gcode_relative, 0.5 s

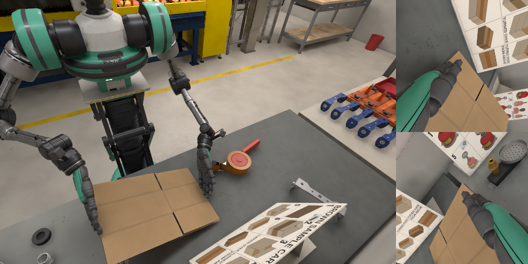R 508 -128 207, 38 84 -38, 66 -53 -53, 30, tips 55 104 74, 26 143 97, 5 155 100, -17 152 88, -39 130 75. L 501 139 107, 39 -92 6, -66 -24 71, 30, tips 55 -104 74, 27 -143 97, 5 -154 102, -15 -149 91, -39 -130 74. Base. Camera 877 -98 796, -60 38 -70, 48 87 7

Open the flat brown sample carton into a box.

T1 G91 G1 X-0.2 Y9.1 Z-2.3 A0.0 B0.0 C0.0 S29.3
T1 M100 (middle) -0.6 -1.3 0.7
T1 M100 (ring) -1.1 -6.0 5.3
T1 M100 (little) -1.2 -7.5 6.2
T2 G91 G1 X0.4 Y-1.2 Z1.6 A-2.6 B-0.1 C0.2 S30.4
T2 M100 (ring) -2.6 4.2 4.1
T2 M100 (little) -2.1 1.8 1.7
